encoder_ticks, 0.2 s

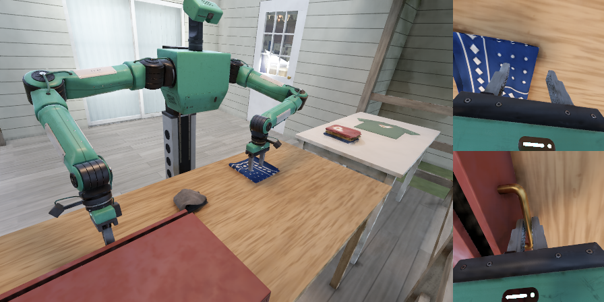R joints 75 80 -100 88 -96 45 -80, 563 -618 859, 34 -1 -94, -94 -1 -34, 12. L joints 76 23 -95 102 -106 85 81, 512 35 882, -1 5 -100, 0 -100 -5, 61. Torso joints 682. Base. Camera 1084 -690 1391, -66 61 -44, 65 75 7
2900,2962,909,3046,954,2560,1140,12,2907,2306,965,3213,845,3018,2973,61,682,0,0,2048

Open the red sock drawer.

2884,3026,907,3120,929,2548,1167,0,2907,2307,965,3214,845,3018,2973,61,682,0,0,2048
